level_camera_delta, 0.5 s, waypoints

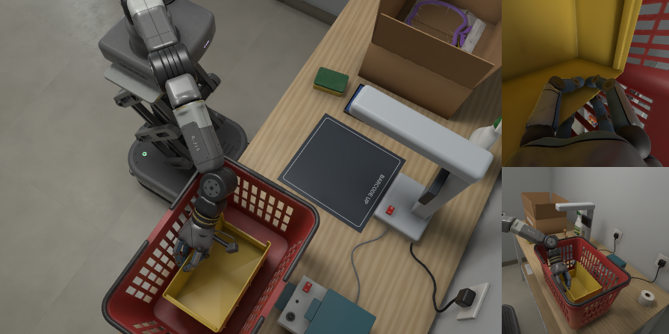R -165 1032 177, -38 68 -63, -86 -51 -3, 6, tips 0 -12 122, 10 0 124, 0 8 124, -8 0 124. Camera 1141, -1 92 38, 100 1 0

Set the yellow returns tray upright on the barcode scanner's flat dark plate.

R501459502500501500494t500523484i464500468m500465467r536500466
